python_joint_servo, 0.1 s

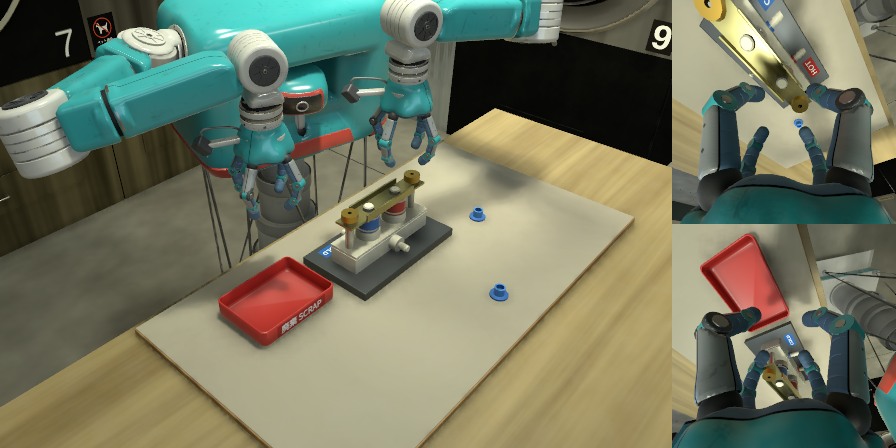R joints 82 63 -53 124 -77 102 135, 373 -209 951, 0 0 -100, -57 82 0, 61, tips 0 -40 123, 34 0 123, 0 34 123, -34 0 123. L joints 101 33 -65 100 -78 99 -70, 394 27 971, 0 0 -100, -94 -35 -1, 62, tips 0 40 123, 36 0 123, 0 -36 123, -36 0 123. Torso joints 339. Base. Camera 1110 -539 1477, -69 42 -58, 52 85 -1
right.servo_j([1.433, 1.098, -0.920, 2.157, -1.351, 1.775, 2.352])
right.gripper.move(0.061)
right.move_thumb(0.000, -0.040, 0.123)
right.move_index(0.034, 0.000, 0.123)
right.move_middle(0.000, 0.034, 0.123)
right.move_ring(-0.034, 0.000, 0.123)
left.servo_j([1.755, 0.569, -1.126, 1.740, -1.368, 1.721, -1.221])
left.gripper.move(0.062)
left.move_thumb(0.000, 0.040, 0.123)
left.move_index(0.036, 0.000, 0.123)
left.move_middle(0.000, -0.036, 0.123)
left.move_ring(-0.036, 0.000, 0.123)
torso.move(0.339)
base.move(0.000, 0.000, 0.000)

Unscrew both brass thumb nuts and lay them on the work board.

right.servo_j([1.515, 1.002, -1.010, 2.078, -1.367, 1.742, 2.260])
right.move_thumb(0.000, -0.038, 0.123)
right.move_index(0.037, 0.000, 0.124)
right.move_middle(0.000, 0.037, 0.124)
right.move_ring(-0.037, 0.000, 0.124)
left.servo_j([1.715, 0.592, -1.113, 1.797, -1.388, 1.722, -1.463])
left.move_thumb(0.000, 0.038, 0.123)
left.move_index(0.038, 0.000, 0.123)
left.move_middle(0.000, -0.038, 0.123)
left.move_ring(-0.038, 0.000, 0.123)
